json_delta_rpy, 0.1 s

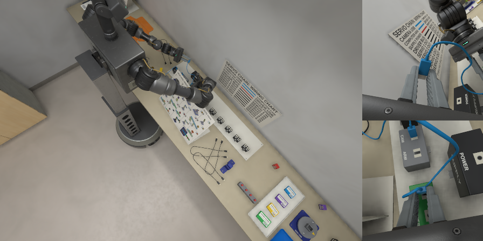R 497 -236 859, 0 59 -81, 100 -1 0, 15. L 539 -111 1030, 36 -93 0, -49 -19 -85, 15. Base. Camera -168 -750 2284, 25 21 -94, 77 -63 6

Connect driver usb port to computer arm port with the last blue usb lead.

{"right": {"position": {"x": -0.1, "y": -0.3, "z": -1.6}, "grip": 0.00}, "left": {"grip": 0.00}}
